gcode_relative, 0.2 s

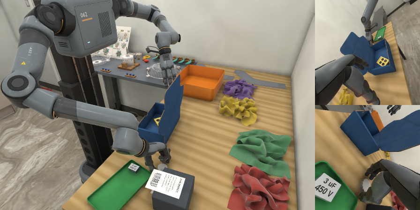R 575 -258 20, 36 -4 -93, 12 99 1, 50, tips 16 14 123, 27 82 125, 6 79 124, -13 40 66. L 408 146 174, 14 1 -99, -55 83 -7, 93, tips 16 8 123, 29 -101 125, 6 -102 125, -17 -101 122. Base. Camera 828 -689 639, -42 72 -55, 88 48 -4

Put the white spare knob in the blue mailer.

T1 G91 G1 X1.6 Y-1.1 Z-1.4 A1.2 B4.5 C-3.5 S49.4
T2 G91 G1 X0.0 Y0.0 Z0.0 A0.0 B0.0 C0.0 S92.8
